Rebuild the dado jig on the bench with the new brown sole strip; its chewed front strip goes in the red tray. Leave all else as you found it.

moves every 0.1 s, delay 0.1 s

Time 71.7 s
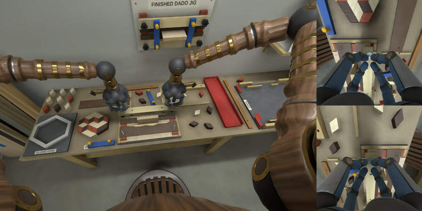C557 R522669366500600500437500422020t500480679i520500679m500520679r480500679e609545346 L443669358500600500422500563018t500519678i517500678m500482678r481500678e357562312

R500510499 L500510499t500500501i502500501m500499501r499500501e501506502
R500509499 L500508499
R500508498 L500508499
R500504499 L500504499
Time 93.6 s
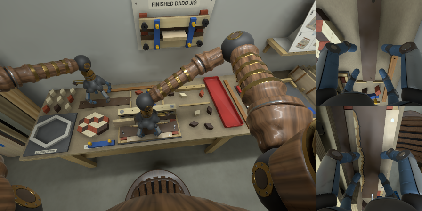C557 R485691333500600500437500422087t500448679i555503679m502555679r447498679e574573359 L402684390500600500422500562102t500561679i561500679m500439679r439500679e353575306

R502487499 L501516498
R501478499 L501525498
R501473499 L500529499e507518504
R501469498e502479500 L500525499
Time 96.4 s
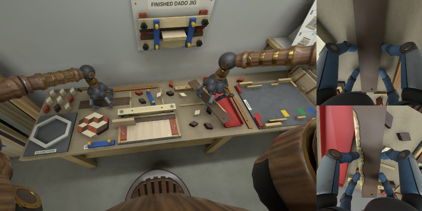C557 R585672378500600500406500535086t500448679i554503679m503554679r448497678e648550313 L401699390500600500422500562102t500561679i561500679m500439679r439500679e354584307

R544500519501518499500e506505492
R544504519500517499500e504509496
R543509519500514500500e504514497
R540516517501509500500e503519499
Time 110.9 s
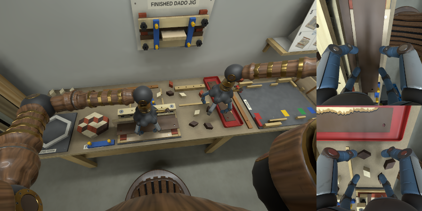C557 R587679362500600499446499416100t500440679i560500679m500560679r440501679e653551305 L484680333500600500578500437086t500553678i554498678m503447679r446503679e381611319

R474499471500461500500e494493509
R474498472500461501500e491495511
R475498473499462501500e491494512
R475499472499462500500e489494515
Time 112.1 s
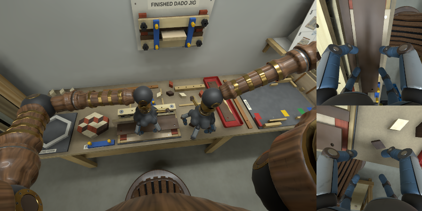C556 R552679326500600500593500463100t500440679i560500679m500560679r440501679e636543326 L484680333500600500578500437086t500553678i554498678m503447679r446503679e381611320

R469506479499486500500
R480504486499493500500
R491501493
R497500497
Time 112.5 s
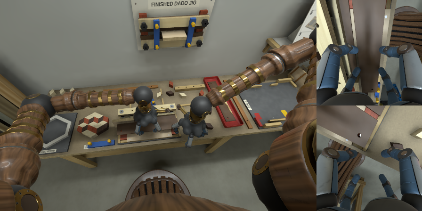C557 R542681319500600499598499482101t500440679i560500679m500560679r440501679e625550337 L484680333500600500578500437086t500553678i554498678m503447679r446503679e381611319

L500499498
R500500499500500500500
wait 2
R499499499
L500500500
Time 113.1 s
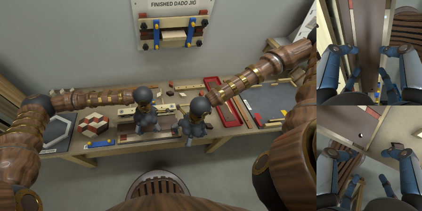C557 R541681319500600499598500481101t500440679i560500679m500560679r440501679e624551337 L484680333500600500578500437086t500553678i554498678m503447679r446503679e381611319

L501501502
L501505501
L500508499
L499505499501501500500
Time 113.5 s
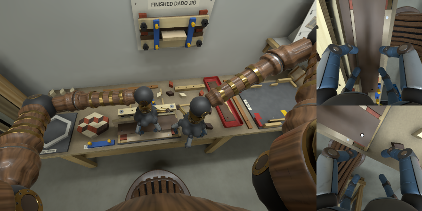C557 R541681319500600499598500481101t500440679i560500679m500560679r440501679e624551337 L485682333500600499578500437086t500553678i554498678m503447679r446503679e382612320

hold
L499499499
hold
hold
L499504499
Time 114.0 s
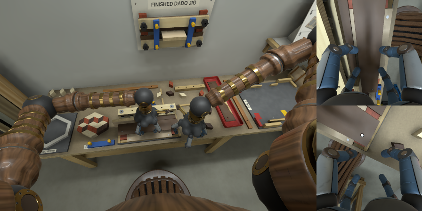C557 R541681319500600499598500481101t500440679i560500679m500560679r440501679e624551337 L485683333500600500577500437086t500553678i554498678m503447679r446503679e382613319

L499509498
L499513498
L500515499
L500512499e500504498
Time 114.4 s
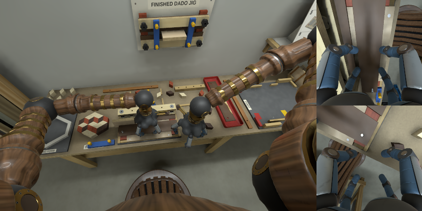C557 R541681319500600499598500481101t500440679i560500679m500560679r440501679e624551337 L484688333500600500577500437086t500553678i554498678m503447679r446503679e382615318

L500508499e500502499
L499504499e499501499
Le499500499
L499500499
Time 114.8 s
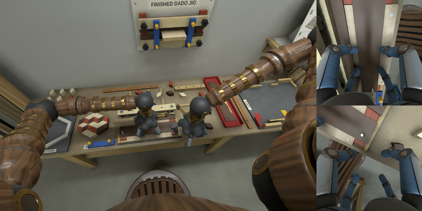C557 R541681319500600499598500481101t500440679i560500679m500560679r440501679e624551337 L485691333500600500577500437086t500553678i554498678m503448679r446503679e382616317

hold
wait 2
L500500499500500500500t500498499i496503499m497504499r505497499
Lt500502500i501503500m497499500r500497500
L499498499t500505500i504503500m497495500r496497500
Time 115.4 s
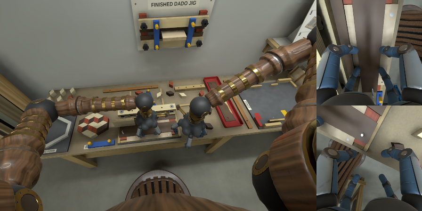C557 R541681319500600499598500481101t500440679i560500679m500560679r440501679e624551338 L485692333500600500577500437086t500553678i554497678m503447679r446503679e382616317

L499490498t500506500i505503500m497494500
L500479498m498494500r496497500
L500467497m500498500r498499500e499486508
L500461497e499482510
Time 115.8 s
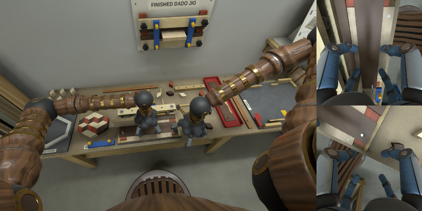C557 R541681319500600499598500481101t500440679i560500679m500560679r440501679e624551337 L485685333500600500577500437098t500559678i558500678m500441679r442499679e382615318

L499466497r500501500e499485508
L499475498e500489506
L499487499
L500496499500499500500
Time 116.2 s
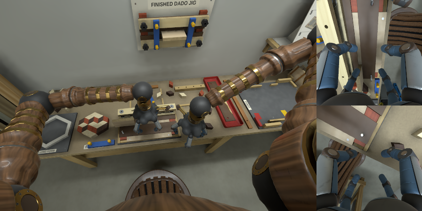C557 R541681319500600499598500481101t500440679i560500679m500560679r440501679e624551338 L485672333500600500577500436098t500559678i559500678m500441679r441500679e381608321

hold
hold
L489499501t500498500i498500500m500503500r502500500
L478498503t500493500i492500500m500508500r508500500
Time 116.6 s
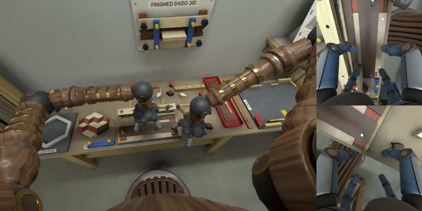C557 R541681319500600499598500481101t500440679i560500679m500560679r440501679e624551337 L484672332500600500578500437098t500559678i559500678m500442679r441500679e381608321

L466498506t500489500i489500500m500512500r512500500e470492482
L456497508t500489500i489500500m500512500r512500500e464489476
L451497509t500489500i489500500m500512500r512500500e461488472
L450497508t500489500i489500500m500512500r512500500e463488470
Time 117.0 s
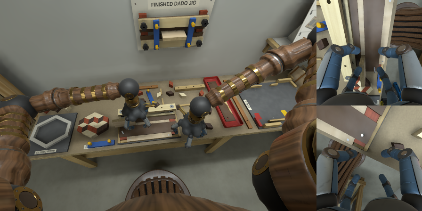C557 R541681319500600499598500481101t500440679i560500679m500560679r440501679e624551337 L469671336501600500578500437074t500547678i548500678m500454679r453500679e369605314

L452497508t500489500i489500500m500511500r512500500e468489470
L456498508t500495500i491500500m500505500r505500500e472489472
L470507505t500496500i496500500m500504500r504500500
L486516502t500500501m500502499r502500499
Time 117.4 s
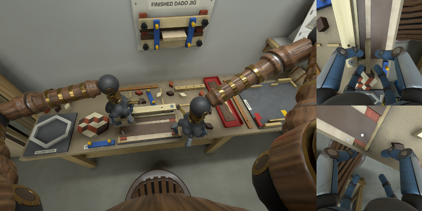C556 R542681319500600499598500481101t500440679i560500679m500560679r440501679e625551338 L449671340501600500578500437053t500536678i536500679m500464679r464500679e354600300

L496519501500500501500t500497499i496500498m500507498r507500498
L500517500t500501500i500499500m500501500r500499500
L501509499t500497499i496500499m500504499r503500499
Lt500500501i501500501m500498501r498500501
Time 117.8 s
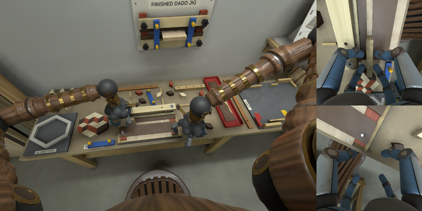C557 R541681319500600499598500481101t500440679i560500679m500560679r440501679e624551337 L447678341500600500578500437048t500535678i534500678m500468678r468500678e352603296

Lt500499500i499500500m500502500r502500500
Lt500496499i495500498m500506498r507500498
L500500499t500498501i499500501m500501501r501500501
Lt500493501i494500501m500505501r505500501
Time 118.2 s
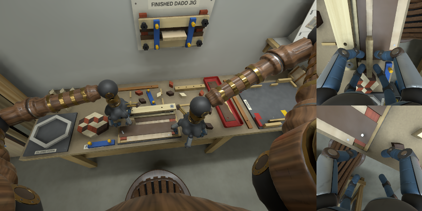C556 R541681319500600499598500481101t500440679i560500679m500560679r440501679e624551338 L447678341500600500578500437042t500532678i531500677m500471677r471500677e353603297

Lt500490501i492500502m500509502r508500502
Lt500489500i489500500r510500500
Lt500496498i495500498m500505498r505500498
Lt500496496i493500495m499508494r507500495
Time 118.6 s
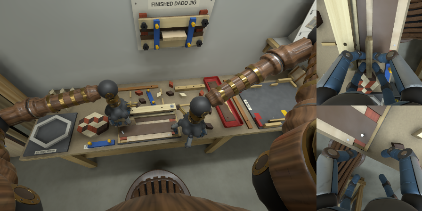C556 R541681319500600499598500481101t500440679i560500679m500560679r440501679e624551338 L447679341500600500578500437028t500524680i525500680m501476681r476500680e353604296

L502499499t500495496i493501495m499509494r507499495
L510499500i494501497m498508496
L520499501i496502498m498506497e514502517
L531499503t500496498r505497498e522504525
